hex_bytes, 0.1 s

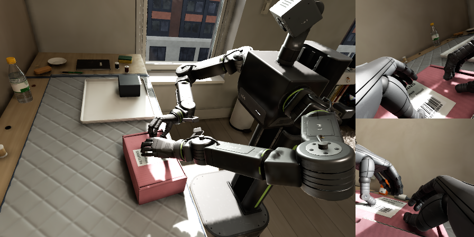R -8 548 589, -32 57 -76, -71 -68 -21, 12, tips 15 28 104, 18 54 106, 4 53 105, -10 54 102, -23 55 92. L -13 539 519, -33 83 45, 93 37 0, 51, tips 5 -9 101, 17 -73 105, 3 -73 105, -10 -73 102, -23 -75 92. Base. Camera 644, 8 60 79, 99 -13 0

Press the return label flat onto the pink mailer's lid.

800800800800800800C167FB7F38068008008008008008008008008008008008007EF79582780080080032B81F8037FE800800800800800800800800800800800800800800800
